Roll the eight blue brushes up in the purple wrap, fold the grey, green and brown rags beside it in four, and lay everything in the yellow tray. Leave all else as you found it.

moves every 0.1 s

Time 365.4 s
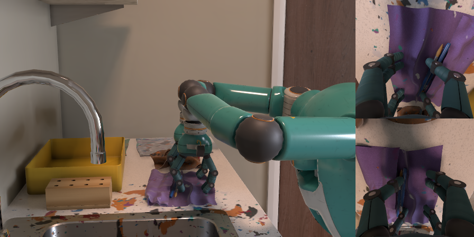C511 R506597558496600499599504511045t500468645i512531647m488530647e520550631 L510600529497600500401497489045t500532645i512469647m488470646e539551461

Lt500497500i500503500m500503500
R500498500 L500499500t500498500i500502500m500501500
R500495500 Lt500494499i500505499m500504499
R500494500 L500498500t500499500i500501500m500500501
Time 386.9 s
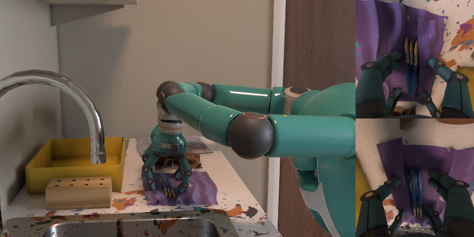C511 R488598557492600499599508511060t500461645i512537646m488539646e519551626 L492599528492600498401492490059t500538645i512464647m488460646e537551467

Rt500501500i500499500m500501500 L500501500501500499500t500489498i500508499m500509499
Rt500508500i500493500m500494500 Lt500488498i500509499m500510499
Rt500514499i500489499m500489499 Lt500505501i500496501m500499501
Rt500513498i500489499m500489499 L500500500i500493501m500496501
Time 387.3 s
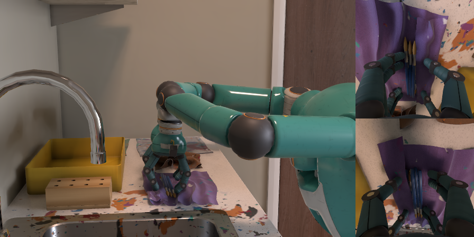C511 R488598557492600499599508511049t500467645i512532646m488535646e519551626 L492599528493600499401493489042t500529644i512471646m488468646e537551467

Rt500509498i500492499m500491499
Rt500495501i500504501m500502501 Lt500505500
Rt500489502i500510501m500508501 Lt500503500
Rt500489502m500508501
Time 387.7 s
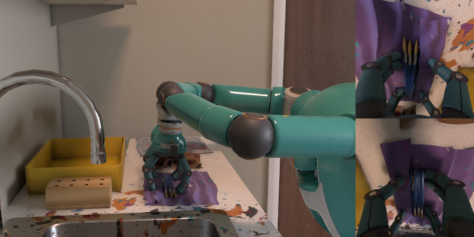C511 R488598557492600499599508511045t500468645i512530646m488531646e519551626 L492599528493600499401493489057t500538646i512464647m488464647e537551467

R500499500 L500499500t500499500
R499495500i500504500m500503500 L499495500
R498491500t500499500i500502500 L498491500
R498488500 L498488500
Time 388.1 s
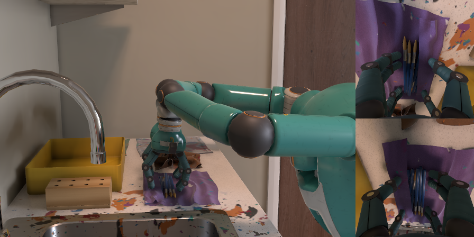C511 R488596557492600499599508511056t500463646i512536647m488536647e519550626 L491597528493600499401493489057t500538646i512464647m488464647e537550468

R500488500t500501500i500499500m500499500 L500488500t500499500i500501500m500501500
R504488500501500498500t500506499i500496500m500496500 L505489499500500499500t500495499i500504499m500504499
R508489501501500497500t500501500i500499500m500499500 L508489499500500497500t500499500i500501500m500501500
R511490501500500496500t500506499i500495499m500495499 L511489500500500496500t500494499i500505499m500505499
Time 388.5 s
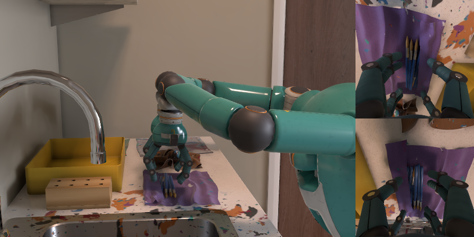C511 R490591558495600500599505511051t500466645i512534647m488534647e520548625 L493592528495600499401495489052t500535645i512466646m488466646e537547468

R511490502500500496500t500500501i500499500m500499500 L512490500500500496500t500498500i500501500m500501500
R511491502501500496500t500499500 L511492500500500497500t500499500
R508494501t500498500 L508494499500500497500
R504498500
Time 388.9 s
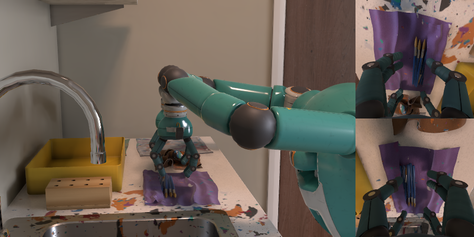C511 R494587558499600501599501511050t500466645i512533646m488533646e520546625 L498588528500600499401500489049t500533645i512468646m488468646e537545467

R501500500500500499500 Lt500501500
L500500500
hold
R499501500t500493500i500507500m500507500 L499501501t500507500i500493500m500493500
